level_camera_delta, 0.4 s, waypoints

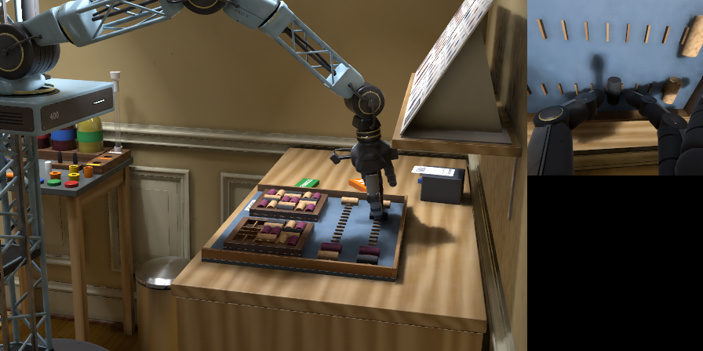R 297 568 1729, 18 98 5, 23 -9 97, 28, tips 0 -27 176, 30 122 159, 0 25 178, -30 125 157. Camera 616, 0 27 96, 100 -1 0

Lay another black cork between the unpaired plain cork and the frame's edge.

R501510500499500500494t500505500i500502498m500497500r500500500
